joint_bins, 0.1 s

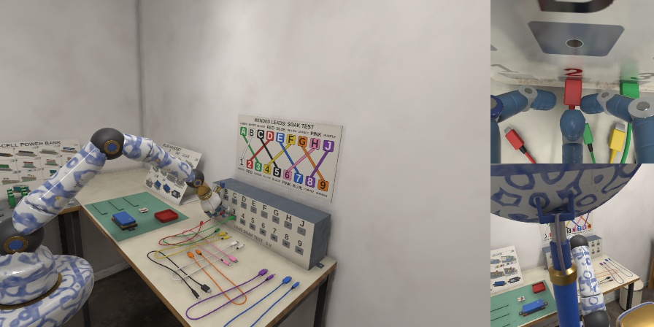R joints 14 37 6 87 12 22 97, 718 -77 53, 58 4 -82, -36 -89 -29, 24, tips 0 -27 137, 14 9 138, 15 -8 104. Torso joints 425. Base. Camera 25 -870 561, 70 67 -24, 70 -71 6

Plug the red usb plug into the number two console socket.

131 120 129 138 129 127 126 29 128 131 128 128 128 128 128 128 128 128 128 128 128
